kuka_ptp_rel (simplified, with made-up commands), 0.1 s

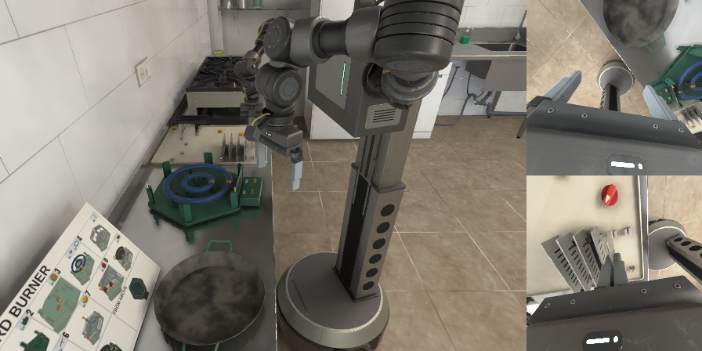R joints 84 85 -119 126 -60 -20 51, 272 -488 120, 0 0 -100, -96 27 0, 2. L joints 132 48 -121 128 -74 22 -172, 417 324 383, 0 0 -100, 38 -93 0, 110. Torso joints 878. Base. Camera 621 927 790, -23 -81 -54, -96 28 -1

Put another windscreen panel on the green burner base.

R: PTP_REL {A1 0.68, A2 -3.67, A3 1.19, A4 0.50, A5 -1.72, A6 0.81, A7 0.21}
R: GRIP(0.4)
L: PTP_REL {A1 0.00, A2 0.03, A3 -0.02, A4 -0.03, A5 -0.01, A6 0.00, A7 -0.06}
